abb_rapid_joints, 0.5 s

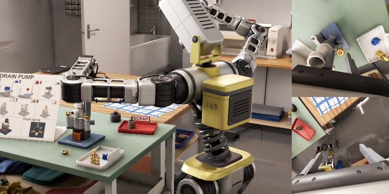R joints 144 63 -111 95 -63 115 -146, 370 -350 359, 0 0 -100, 0 -100 0, 110. L joints 92 52 -85 100 -90 95 -67, 466 243 153, 5 0 -100, -91 42 -4, 31. Torso joints 445. Base. Camera -962 1222 704, 71 -65 -27, -68 -74 0
T_ROB_R: MoveAbsJ [143.9,62.6,-111.2,95.0,-63.1,115.0,-146.2], vmax, fine, tool0;
T_ROB_R: g_MoveTo 110.0;
T_ROB_L: MoveAbsJ [92.0,51.7,-84.6,99.7,-89.7,94.8,-66.6], vmax, fine, tool0;
T_ROB_L: g_MoveTo 31.0;
Set_torso [445.0];
Set_base [0.0,0.0,0.0];

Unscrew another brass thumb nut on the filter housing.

T_ROB_R: MoveAbsJ [144.1,62.2,-111.0,94.3,-62.9,115.4,-146.3], vmax, fine, tool0;
T_ROB_L: MoveAbsJ [92.0,51.6,-86.9,99.7,-90.0,92.6,-132.8], vmax, fine, tool0;
Set_torso [441.3];
Set_base [0.0,0.1,0.0];
